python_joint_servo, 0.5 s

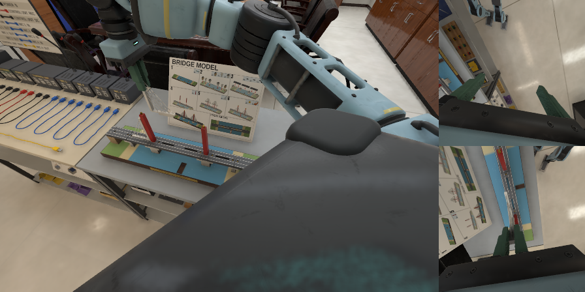R joints 115 18 -83 60 92 -104 8, 595 -144 1132, -1 -1 -100, -58 82 0, 11. L joints 127 65 -81 121 -68 109 -119, 358 304 1181, 0 0 -100, 0 100 0, 110. Torso joints 477. Base. Head -38 51. Camera 124 -46 1392, 50 -39 -78, -61 -79 0
right.servo_j([2.015, 0.308, -1.441, 1.044, 1.607, -1.808, 0.131])
right.gripper.move(0.011)
left.servo_j([2.215, 1.128, -1.408, 2.110, -1.181, 1.897, -2.080])
left.gripper.move(0.110)
torso.move(0.477)
base.move(0.000, 0.000, 0.000)
head.move(-0.661, 0.891)

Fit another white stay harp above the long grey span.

right.servo_j([1.858, 0.279, -1.509, 1.043, 1.530, -1.624, 0.144])
right.gripper.move(0.000)
left.servo_j([2.215, 1.130, -1.407, 2.110, -1.181, 1.897, -2.082])
